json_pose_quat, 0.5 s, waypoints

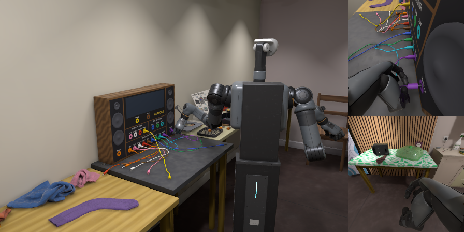R 308 -499 136, 49 -24 -84, -61 -78 -13, 10, tips 17 28 107, 26 65 109, 6 44 75, -13 40 67. L 540 552 46, 43 39 -81, 90 -11 43, 0, tips 16 -39 105, 25 -55 110, 6 -45 63, -13 -42 57. Base. Camera -1494 156 702, 95 19 -25, 19 -98 -1
{"right": {"position": [0.308, -0.499, 0.136], "rotation": [0.029, 0.900, -0.332, 0.280], "gripper": 0.010, "thumb": [0.017, 0.028, 0.107], "index": [0.026, 0.065, 0.109], "middle": [0.006, 0.044, 0.075], "ring": [-0.013, 0.040, 0.067]}, "left": {"position": [0.540, 0.552, 0.046], "rotation": [0.011, 0.679, 0.667, 0.307], "gripper": 0.000, "thumb": [0.016, -0.039, 0.105], "index": [0.025, -0.055, 0.110], "middle": [0.006, -0.045, 0.063], "ring": [-0.013, -0.042, 0.057]}, "base": [0.000, 0.000, 0.000]}

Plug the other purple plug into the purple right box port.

{"right": {"position": [0.310, -0.497, 0.136], "rotation": [0.030, 0.900, -0.332, 0.280], "thumb": [0.018, 0.027, 0.108], "ring": [-0.013, 0.040, 0.068]}, "left": {"position": [0.549, 0.569, 0.048], "rotation": [0.011, 0.681, 0.662, 0.313], "thumb": [0.020, -0.052, 0.098], "index": [0.024, -0.039, 0.099]}}
